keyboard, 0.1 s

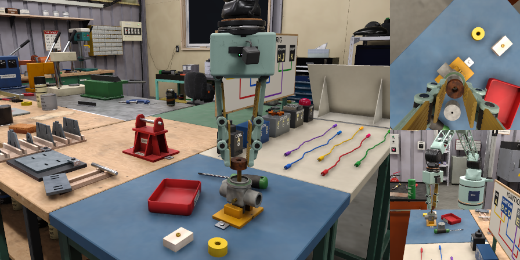R 88 217 636, 0 100 0, -100 0 4, 34. Camera 359, 0 25 97, 100 1 0

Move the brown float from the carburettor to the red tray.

> a15 r2 w7 q5 x2
